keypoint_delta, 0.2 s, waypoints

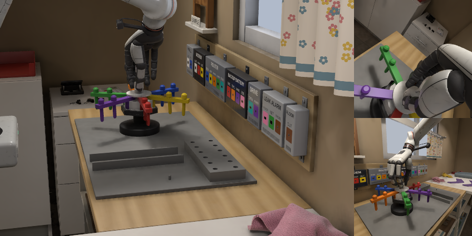R -127 416 1815, -2 100 -1, -38 0 92, 20, tips 22 48 177, 30 87 178, 6 92 178, -18 81 173, -39 82 155. Base. Camera 583, 0 28 96, 100 0 0

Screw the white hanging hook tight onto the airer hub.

R498499501488500515516500486t502516494i499491496m500496499r500504500l500504500 B500500500
